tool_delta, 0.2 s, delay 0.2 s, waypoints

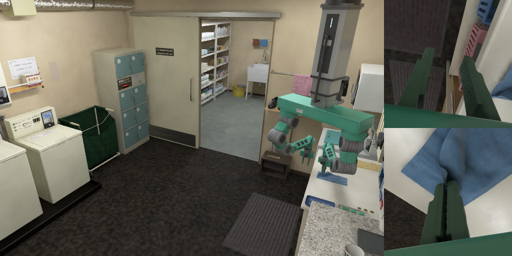R 1147 1325 2017, 0 100 0, 47 0 -88, 2. L 1033 1312 2132, 0 100 0, 83 0 -56, 36. Base. Camera 1359, 0 40 91, 100 0 0

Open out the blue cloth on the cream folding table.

R484522489500500538502 L499526502500500500500 B500500500
